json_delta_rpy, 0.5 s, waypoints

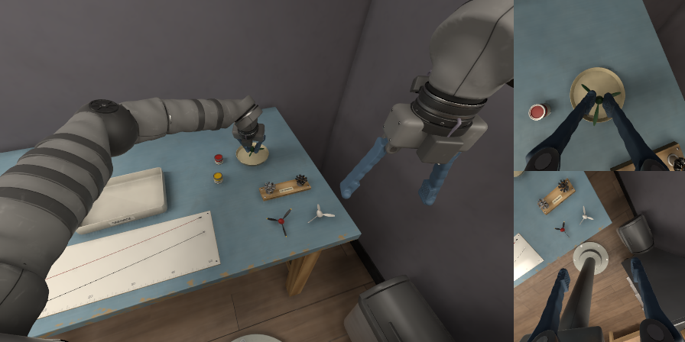R 367 -195 308, 0 0 -100, 0 -100 0, 124. L 746 92 55, 44 -2 -90, -7 -100 -1, 15. Camera 99 8 626, 68 7 -73, 10 -99 0

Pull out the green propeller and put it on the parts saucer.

{"left": {"position": {"x": 0.2, "y": 0.8, "z": -10.1}, "rotation": {"roll": -0.1, "pitch": -0.1, "yaw": 0.0}, "grip": 0.00}}
